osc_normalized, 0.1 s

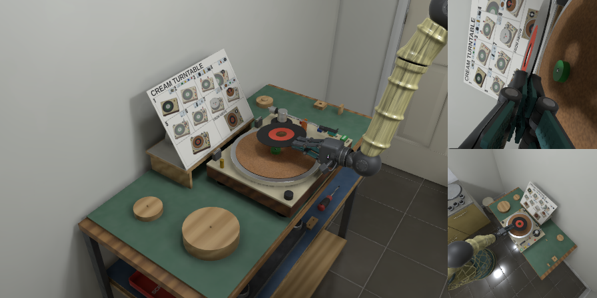R 829 -149 203, 99 -5 -11, -11 4 -99, 1. Base. Camera 391 928 1042, 45 -66 -60, -83 -56 -1

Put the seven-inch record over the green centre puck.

[0.002, 0.017, -0.050, 0.000, 0.000, 0.000, 1.00, 0.000, 0.000, 0.000]
